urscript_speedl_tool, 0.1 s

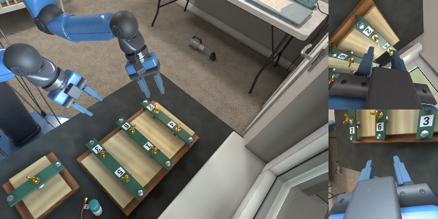R -154 540 392, 57 81 8, -44 39 -81, 46. L 39 513 451, 46 85 -25, 89 -46 5, 41. Base. Camera 1521, 11 80 59, 99 -14 0

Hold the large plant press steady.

speedl(in_tool([0.000, 0.000, 0.000, 0.00, 0.00, 0.00]), a=5) # right
rq_move(131) # right
speedl(in_tool([-0.004, 0.000, 0.002, 0.00, 0.00, 0.00]), a=5) # left
rq_move(143) # left
set_base([0.010, 0.024, -0.12])
